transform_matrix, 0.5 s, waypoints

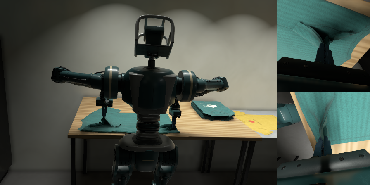R 248 -224 43, -12 0 -99, 99 3 -12, 4. L 311 257 88, 9 0 -100, -1 100 0, 3. Base. Camera -1194 193 695, 95 -11 -28, -9 -99 7
right matrix: -0.030 0.992 -0.119 0.248 1.000 0.031 0.004 -0.224 0.008 -0.119 -0.993 0.043; gripper: 0.004
left matrix: -0.996 -0.010 0.089 0.311 -0.010 1.000 0.000 0.257 -0.089 -0.001 -0.996 0.088; gripper: 0.003
base: 0.000 0.000 0.000

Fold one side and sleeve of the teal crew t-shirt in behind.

right matrix: -0.034 0.975 -0.220 0.242 0.999 0.035 -0.002 -0.228 0.006 -0.220 -0.975 0.060; gripper: 0.001
left matrix: -0.967 -0.011 -0.256 0.289 -0.011 1.000 -0.002 0.257 0.256 0.001 -0.967 0.136; gripper: 0.000
